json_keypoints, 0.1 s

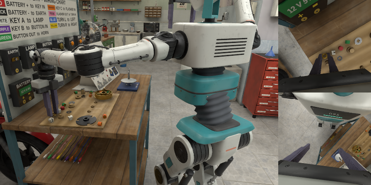R 305 -21 1222, 0 0 -100, 0 100 0, 128. L 266 678 851, 1 0 -100, 61 -79 0, 23. Base. Camera -633 664 1264, 85 -40 -36, -42 -91 1
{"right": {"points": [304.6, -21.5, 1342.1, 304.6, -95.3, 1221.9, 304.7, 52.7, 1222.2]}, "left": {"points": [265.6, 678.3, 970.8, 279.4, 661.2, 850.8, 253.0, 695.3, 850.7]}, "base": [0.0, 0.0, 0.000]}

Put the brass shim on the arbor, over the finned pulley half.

{"right": {"points": [304.5, -21.8, 1342.0, 304.6, -95.5, 1221.9, 304.7, 52.5, 1222.2]}, "left": {"points": [277.7, 655.6, 996.8, 289.8, 640.4, 876.8, 266.3, 670.9, 876.8]}}
